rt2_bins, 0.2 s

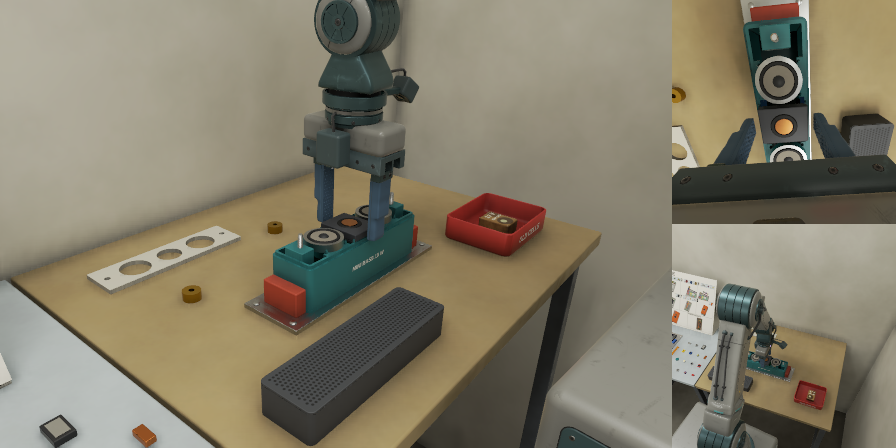R 480 75 876, 1 -1 -100, -100 -9 -1, 66. Camera 70 514 1138, 64 -65 -41, -70 -71 2

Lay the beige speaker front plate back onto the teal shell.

0 128 128 130 128 128 128 102
